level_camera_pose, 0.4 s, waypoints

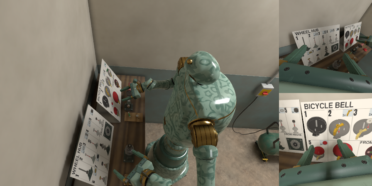R -41 978 794, -88 46 -12, -21 -15 97, 70. L 2 819 275, -67 44 59, 66 0 75, 110. Base. Camera 1177, 6 76 64, 100 -8 0
R490744449412546488479485597070 L500705319433544559566500575110 B500500500

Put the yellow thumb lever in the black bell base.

R495755485414550512511495599022
